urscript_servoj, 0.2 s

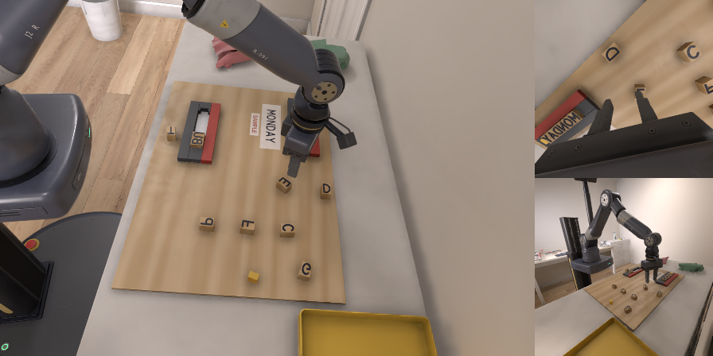R joints 3 56 67 0 56 29, 609 -32 69, 0 0 -100, -55 -84 0, 41. Torso joints 521. Camera 414 -495 647, 17 59 -79, 98 -15 10
servoj([0.0608, 0.9804, 1.1764, 0.0055, 0.9837, 0.5142])
rq_move(160)
set_torso([0.521])

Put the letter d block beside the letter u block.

servoj([0.1010, 1.0924, 0.9620, 0.0018, 1.0813, 0.2186])
